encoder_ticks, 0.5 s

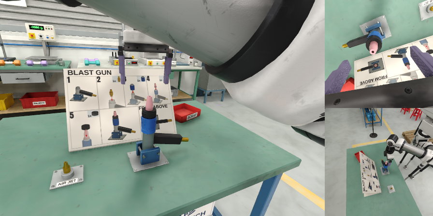R joints -73 109 73 119 66 94 145, 629 60 278, 1 -1 -100, 25 97 0, 110. Torso joints 652. Base. Camera 218 242 373, 80 -47 -37, -49 -87 6
1217,3284,2884,3401,2797,3118,3695,110,652,0,0,2048

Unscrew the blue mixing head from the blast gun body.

1239,3220,2945,3448,2879,3089,3815,70,652,0,0,2048
